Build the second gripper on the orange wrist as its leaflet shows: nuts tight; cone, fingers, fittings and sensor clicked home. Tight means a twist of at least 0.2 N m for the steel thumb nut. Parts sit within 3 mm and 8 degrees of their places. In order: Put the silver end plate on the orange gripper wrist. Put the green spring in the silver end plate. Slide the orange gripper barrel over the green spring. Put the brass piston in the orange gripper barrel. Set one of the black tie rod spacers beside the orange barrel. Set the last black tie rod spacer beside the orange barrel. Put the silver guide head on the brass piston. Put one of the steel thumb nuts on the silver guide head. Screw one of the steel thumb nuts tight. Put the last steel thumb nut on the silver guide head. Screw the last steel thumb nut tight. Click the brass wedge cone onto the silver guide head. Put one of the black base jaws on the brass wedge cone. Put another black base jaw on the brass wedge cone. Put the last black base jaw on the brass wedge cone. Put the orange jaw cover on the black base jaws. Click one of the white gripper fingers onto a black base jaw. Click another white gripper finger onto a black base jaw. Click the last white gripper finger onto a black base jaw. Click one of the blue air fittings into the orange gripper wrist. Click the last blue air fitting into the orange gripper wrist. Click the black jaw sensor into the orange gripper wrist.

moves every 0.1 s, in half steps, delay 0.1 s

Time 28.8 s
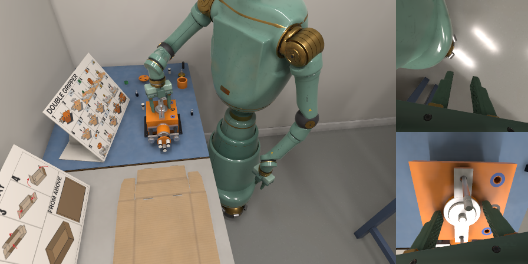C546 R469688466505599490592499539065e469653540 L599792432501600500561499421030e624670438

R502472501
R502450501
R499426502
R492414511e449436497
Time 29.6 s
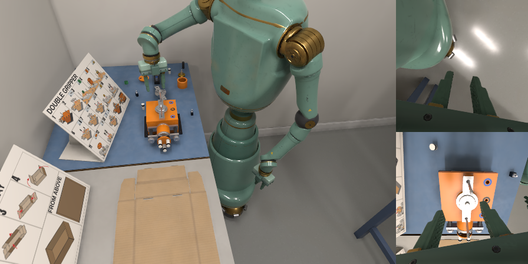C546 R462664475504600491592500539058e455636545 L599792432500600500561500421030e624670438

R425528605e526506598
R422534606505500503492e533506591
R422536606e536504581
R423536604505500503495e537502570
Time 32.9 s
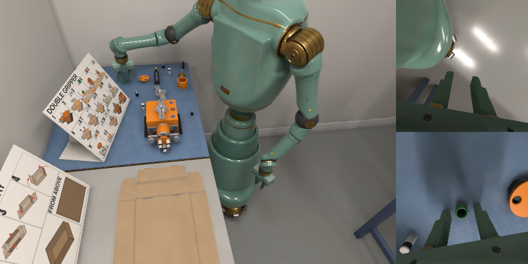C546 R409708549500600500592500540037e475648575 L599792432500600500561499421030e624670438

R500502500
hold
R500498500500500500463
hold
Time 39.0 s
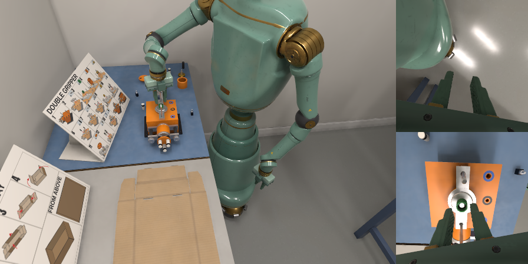C546 R469675466500600500592500540027e457638535 L599792432501600500561499421030e624670438

R502480501
hold
R500498500
hold
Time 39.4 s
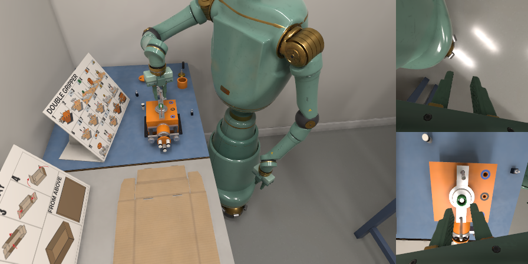C546 R469670466500600500592500540027e454634534 L599792432501600500561499421030e624670438

hold
B497502500
B489506500
R504498502 B479511500
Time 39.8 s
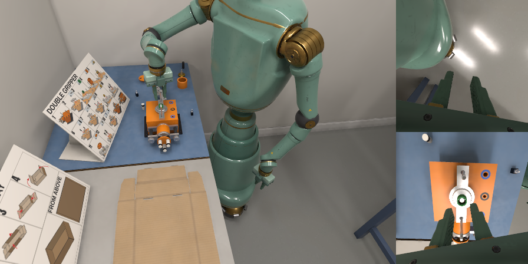C546 R469671466501600500592499540027e455634534 L599792432501600500561499421030e624670439

B470516500
B463520500
B459522500
B456523499
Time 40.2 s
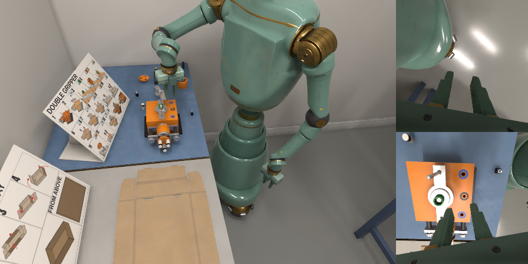C546 R483670468501600500592499540027e468634537 L613792435501600500561499421030e638670441

B456523499
B461521500
B467517500
B475513500
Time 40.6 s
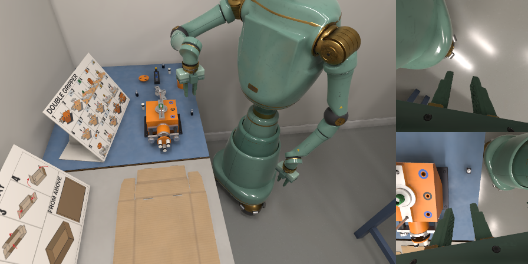C546 R504670472500600500592500540027e489634540 L633792438500600500561500421030e658670444

B485508500
B495504498
B499505491
B500510480
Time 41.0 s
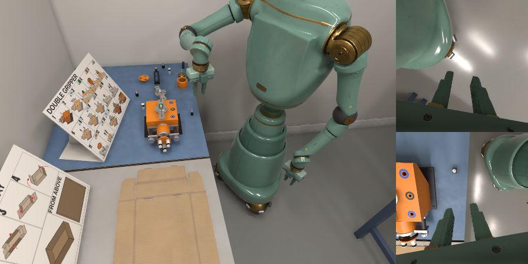C546 R512670474500600500592500540027e497634542 L641792439500600500561500421030e666670445

B499516469
B499521458
B499526448
B499531439
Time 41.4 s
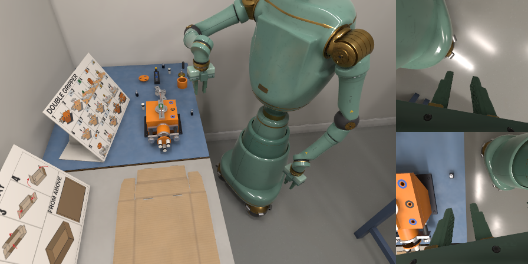C546 R513670478500600500595500531027e505634547 L639792432500600500554499416030e665670436

B500534432
B500537426
B499539424
B499540422
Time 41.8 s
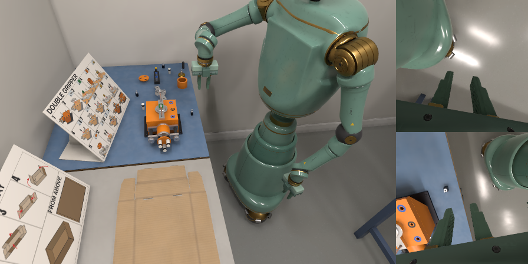C546 R518670486500600500599500512027e523634556 L632792417500600500536499407030e658670415

B499539423
B499537426
B499535430
B499533436
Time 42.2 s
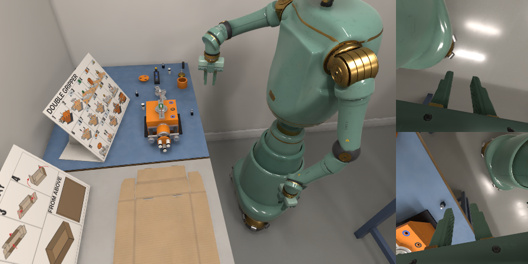C546 R525670495500600500599500489027e547634562 L620792401500600500513500401030e645670394

B499528445
B499523455
B499518465
B500512477
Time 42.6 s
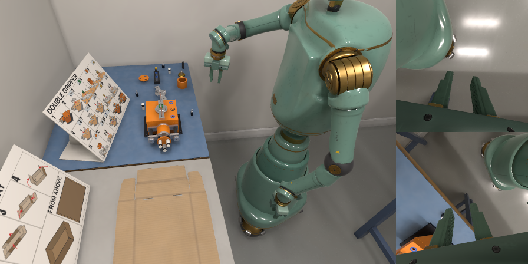C546 R532670500500600500596500472027e565634562 L609792391500600500496500400030e633670380

B500506488
B502502497
B506501500
B511502501
